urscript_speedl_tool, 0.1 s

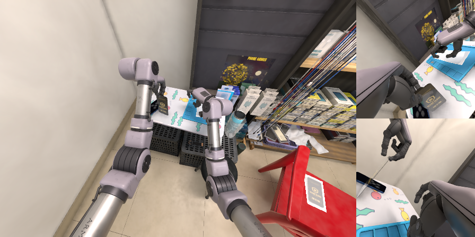R 81 499 509, -27 85 45, -43 -53 73, 17, tips 15 24 109, 23 69 109, 5 43 74, -11 40 66, -27 37 60. L -96 429 483, 1 100 1, -51 2 -86, 9, tips 15 -35 124, 22 -59 125, 5 -59 125, -11 -40 66, -27 -38 60. Base. Head -3 53. Camera 1149, 0 80 60, 100 0 0

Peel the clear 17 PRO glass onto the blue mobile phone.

speedl(in_tool([0.000, 0.000, 0.000, 0.00, 0.00, 0.00]), a=5) # right
rq_move(211) # right
set_thumb([0.000, 0.000, 0.000]) # right
set_index([0.000, 0.000, 0.000]) # right
set_middle([0.000, 0.000, 0.000]) # right
set_ring([0.000, 0.000, 0.000]) # right
set_little([0.000, 0.000, 0.000]) # right
speedl(in_tool([0.015, 0.004, -0.011, 0.00, 0.00, 0.00]), a=5) # left
rq_move(232) # left
set_thumb([0.000, 0.000, 0.000]) # left
set_index([0.000, 0.000, 0.000]) # left
set_middle([0.000, 0.000, 0.000]) # left
set_ring([0.000, 0.000, 0.000]) # left
set_little([0.000, 0.000, 0.000]) # left
set_base([0.000, 0.000, 0.00])
set_head([0.00, 0.00])
